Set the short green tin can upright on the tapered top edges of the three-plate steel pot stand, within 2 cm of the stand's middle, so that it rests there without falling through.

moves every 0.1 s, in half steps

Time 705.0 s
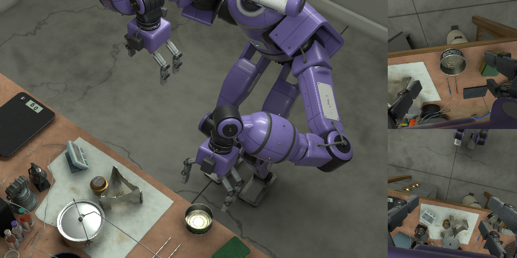C553 R475800529500600500580500440128e435776592 L516846452481593468586500448128e603827477

hold
hold
L494522493500498500477e509490499
L490546483e511494500
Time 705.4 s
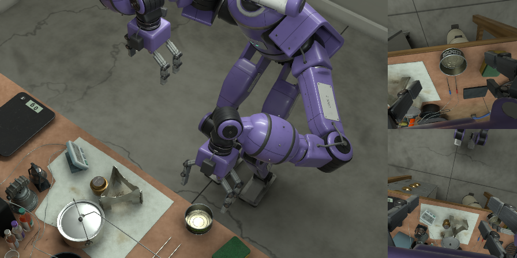C553 R475799529500600500580500440128e435776592 L515849451481593468586500449128e603827477

L490556478
L489556480
L489548485
L492534488
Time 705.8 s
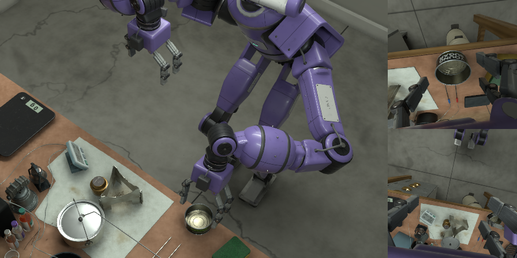C553 R475800529500600500580500440128e435776592 L513861447481593468586500449105e604831478

L497522492
L497514497498500499460
L498506499498500499460
L498502499500500500460
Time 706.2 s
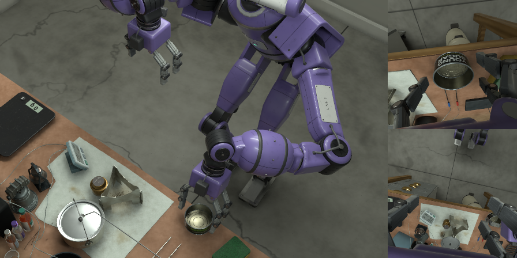C553 R475799529500600500580500440128e435776592 L512864446481593467586499449102e603832478

L501502498500500500460
L500500500500500500460
L500500500500500500490
L500500500500500500490
L500500500500500500490
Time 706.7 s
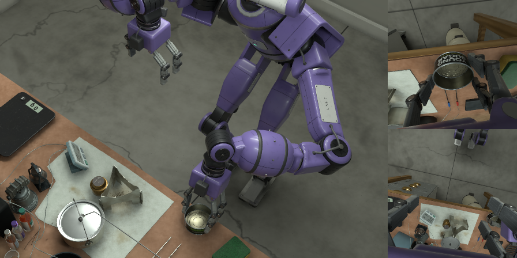C553 R475800529500600500580500440128e435776592 L512864446481593468586500449076e603832478

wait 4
R500496500 L500496500
R500488500e502488501 L500486500e506478500
R502476501e503476503 L500474500499500502500e509456499
R501464503e505466504 L500462500e508446501
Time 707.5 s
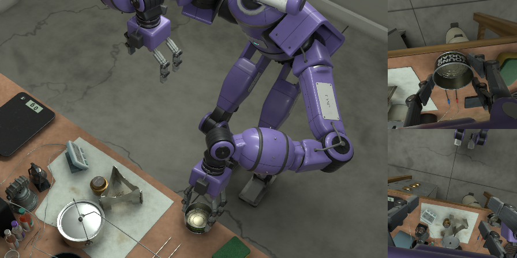C553 R475796529500600500580500440128e435774592 L512861446481592467586500449076e604827478

R501454503e506460502 L502454501e504442502
R500446500e508452501 L501444498e504436502
R501452498499500502500e507454503 L500452500e501442503
R500456500e507456505 L500456500e501448503
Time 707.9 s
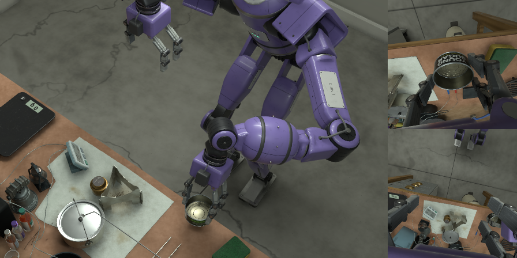C553 R475785529499600500580500440128e437763593 L512850446481592467586500449076e605814478

R500460500e505462504 L500460500e503454503
R500460500e505462504 L500460500e503454503
R502462501e504462506 L498462499e502454505
R502458501e504458506 L500456500e502450505
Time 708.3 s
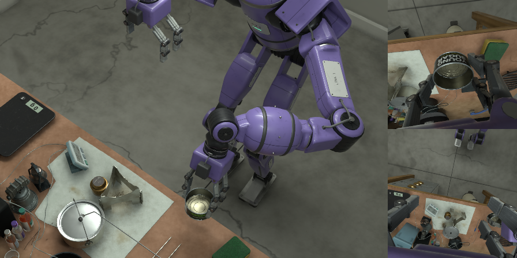C553 R476776529499600500580500440128e438755593 L512841445481592467586500449076e605803479

R500456500e506456507 L500454500497500501500e504446506
R500458500e506458507 L500456500e504448506
R502462501e506462507 L502462501500500500500e501452507
R500460500497500501500e506460507 L500462500e501450507
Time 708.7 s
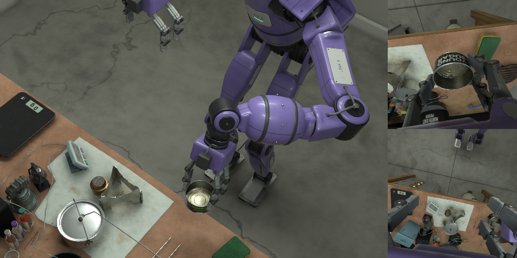C553 R476768529499600500580500440128e440745594 L512832446480592466586500449076e606792481

R500458500e506462507 L500458500e501448509
R500460500500500500500e508460506 L499460502e500446511
R500466500e510458508 L499466502e499446513
R498478499e509464510 L502480501503500499500e501452513
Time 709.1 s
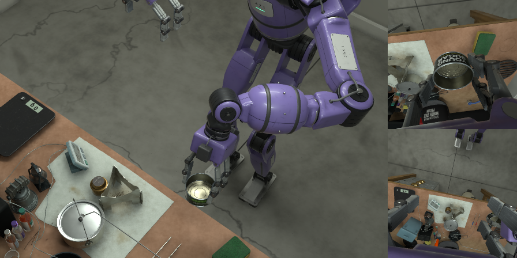C553 R476758529499600499580500440128e442736596 L512822446480592467586500449076e605780483

R497490497501500498500e506480507 Le501468509
R497502497 L500504500
R497506497 L500508500
R500498500500500500500
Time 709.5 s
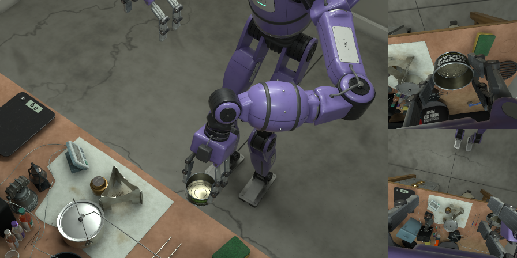C553 R475758529500600500580500440128e442734597 L512823446481593468586500449076e606776484

L500490500500500500500
R501494503
hold
Le497512501
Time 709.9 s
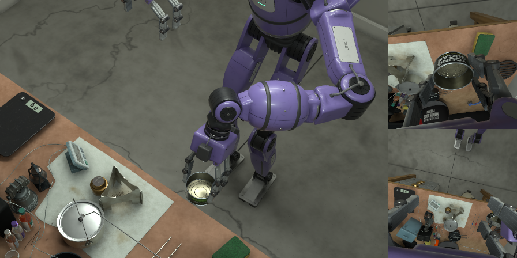C553 R475757529500600500580500440128e442734597 L512822446481593468586500449076e605776484

Le495524502
Le494528504
L484500506498496499500
L460500513500492500500
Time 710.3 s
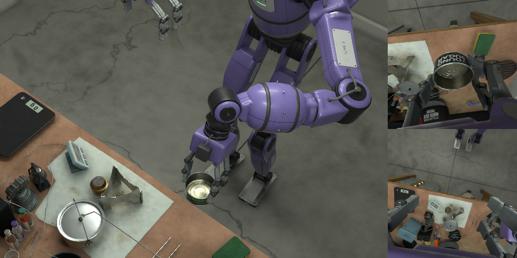C553 R475757529500600500580500440128e442733597 L511822446481593468587500450076e603781485

L434504522500490500500
L412504528498488499500e409514505
L404508531498486499500
L402512532499484502500
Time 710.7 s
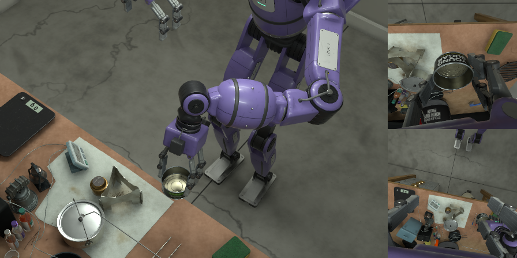C553 R475757529500600500580500440128e442733597 L493824452485593466591499458076e584783486

L404516531499484502500
L406522532497484501500
L407528530497484501500
R500500500 L407532530499486502500e398522551
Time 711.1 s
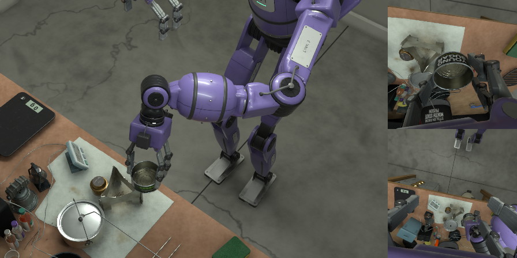C553 R475757529500600500580500440128e442733597 L475828458489593464595499469076e561784492

L417532528499486502500e405536560
L429534524497488501500e418532561
L445530518497490501500e436522553
L462522512e454518542
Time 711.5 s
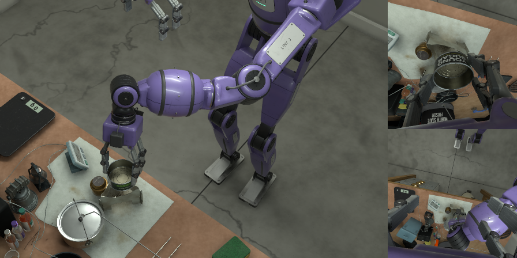C553 R475757529500600500580500440128e442733597 L456836464493593464598499480076e542789505

L480514507499496502500e477512523
Le494506508
hold
hold
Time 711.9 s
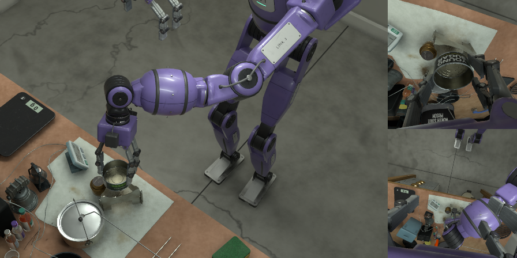C553 R475757529500600500580500440128e442733597 L453837465493593463598500482076e538791509

L501516498
L499528497e504498495
L499532497
L500526496
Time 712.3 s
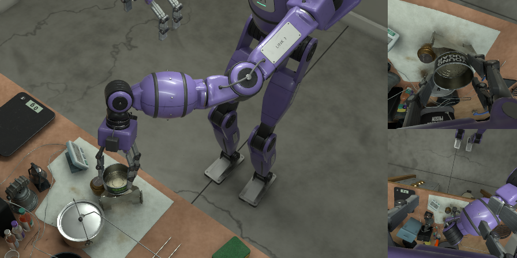C553 R475757529500600500580500440128e442733597 L453843464494593463598500482076e539791508

L500522500
L501516503
L499510502
hold
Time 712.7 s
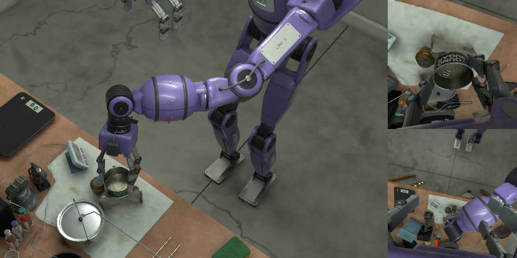C553 R475757529500600500580500440128e442733597 L453847465493593463598500482076e539793509

L501500498
hold
L500500500
hold
L500500500500500500526
L500500500
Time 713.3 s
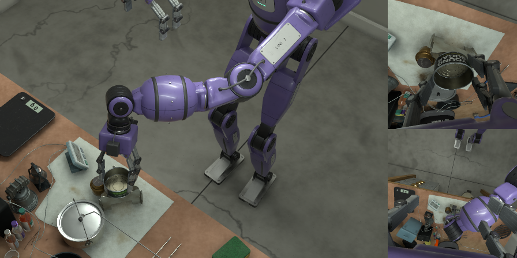C553 R475757529500600500580500440128e442733597 L453847464493593463598500482076e539793509

hold
hold
hold
hold
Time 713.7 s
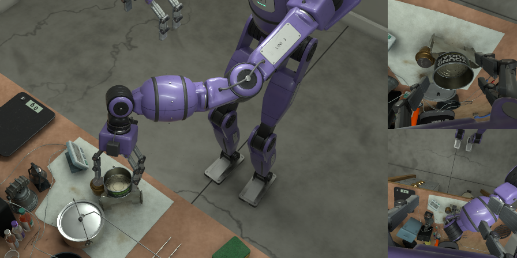C553 R475757529500600500580500440128e442733597 L453847464493593463598500482102e539793509

L500496500
L500482504
L504464510
L515448517
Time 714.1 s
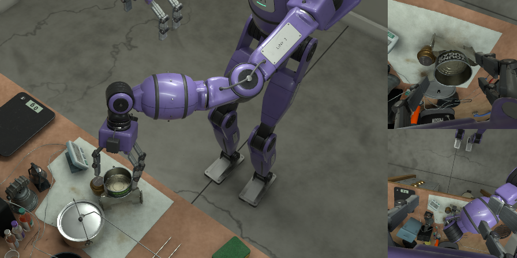C553 R475757529500600500580500440128e442733597 L453844465493593463598500482102e540792508

L529440519
L554446512e555488456
L575458503e574494449
L581472493e575504456
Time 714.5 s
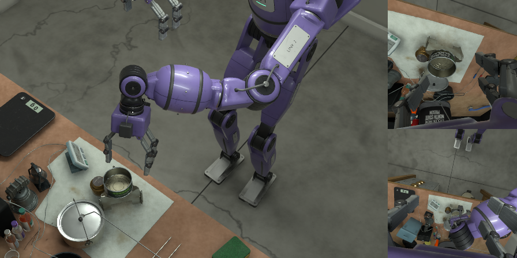C553 R475757529500600500580500440128e442733597 L464831468492592462598500481102e552790499

L576484489e569506466
L559490488e555494473
L541496491e542484478
L521500496e523486488
